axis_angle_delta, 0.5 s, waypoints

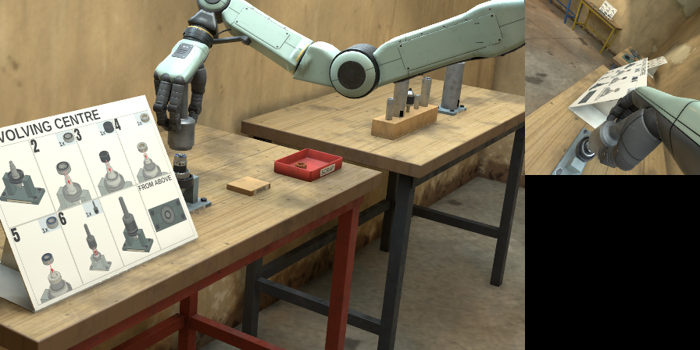R 778 90 1019, 0 0 -100, 22 98 0, 48, tips 19 22 149, 31 88 150, 8 89 150, -14 51 68. Camera 74 1704 1500, 29 -90 -32, -94 -33 7

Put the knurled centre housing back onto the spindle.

position: -0.2 0.0 -6.2; rotation: 0.00 -0.01 1.00 15.7; gripper: 3.3; thumb: 0.2 2.5 -0.6; index: -0.2 -1.3 -0.2; middle: 0.0 -1.3 -0.4; ring: 0.0 0.0 0.0
